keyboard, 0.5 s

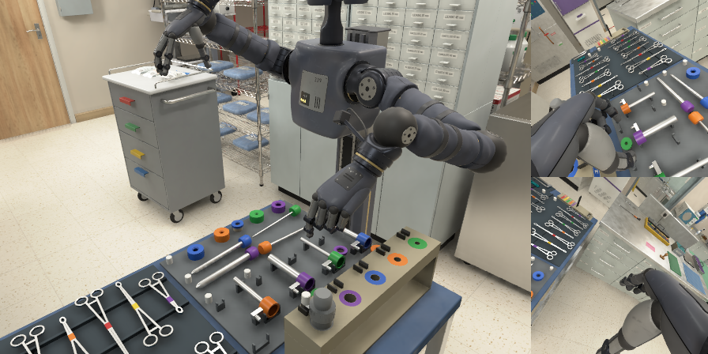R -203 196 977, 0 100 0, -83 0 -56, 96, tips 15 -12 123, 21 106 124, 4 106 125, -13 107 122, -28 104 102. L 98 427 613, -15 97 18, 77 0 63, 33, tips 15 -13 125, 15 -80 126, 6 -44 74, -10 -40 65, -21 -39 59. Base. Camera 590, -1 46 89, 100 3 0

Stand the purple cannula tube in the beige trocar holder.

L> a26 f78 s24 i5 q2 j4 z10
